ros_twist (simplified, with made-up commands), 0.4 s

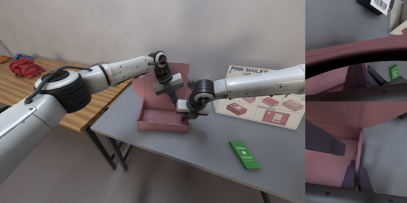R 514 -171 810, 34 -3 -94, -11 -99 -1, 9. L 549 -132 875, -4 -45 -89, -9 -89 45, 0. Base. Head 0 40. Camera 155 0 1238, 77 0 -64, 0 -100 0

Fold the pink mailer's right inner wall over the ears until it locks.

right_twist: {linear: {x: -0.018, y: 0.088, z: -0.003}, angular: {x: 0.01, y: -0.01, z: -0.01}}
right_gripper: {position: 0.008}
left_twist: {linear: {x: -0.017, y: -0.002, z: 0.009}, angular: {x: 0.01, y: 0.00, z: -0.01}}
left_gripper: {position: 0.000}
cmd_vel: {linear: {x: 0.000, y: 0.000}, angular: {z: 0.000}}
head: {pan: 0.00, tilt: 0.00}
